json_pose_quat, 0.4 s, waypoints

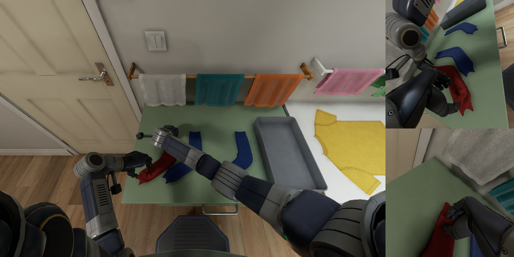R 539 132 829, 0 0 -100, 100 -5 0, 13, tips 15 33 124, 21 60 125, 4 61 125, -13 59 122, -28 61 109. L 351 224 878, 0 0 -100, -62 79 0, 46, tips 15 -16 124, 21 -77 125, 4 -77 125, -13 -78 122, -28 -80 109. Base. Head 0 55. Camera 105 1 1559, 57 0 -82, 0 -100 0
{"right": {"position": [0.539, 0.132, 0.829], "rotation": [0.002, 0.726, 0.688, 0.001], "gripper": 0.013, "thumb": [0.015, 0.033, 0.124], "index": [0.021, 0.060, 0.125], "middle": [0.004, 0.061, 0.125], "ring": [-0.013, 0.059, 0.122], "little": [-0.028, 0.061, 0.109]}, "left": {"position": [0.351, 0.224, 0.878], "rotation": [0.001, 0.325, -0.946, 0.001], "gripper": 0.046, "thumb": [0.015, -0.016, 0.124], "index": [0.021, -0.077, 0.125], "middle": [0.004, -0.077, 0.125], "ring": [-0.013, -0.078, 0.122], "little": [-0.028, -0.080, 0.109]}, "base": [0.000, 0.000, 0.000], "head": [0.000, 0.961]}

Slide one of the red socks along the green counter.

{"right": {"gripper": 0.004, "thumb": [0.015, 0.039, 0.123], "index": [0.021, 0.057, 0.125], "middle": [0.004, 0.058, 0.125], "ring": [-0.013, 0.055, 0.122], "little": [-0.028, 0.058, 0.109]}}
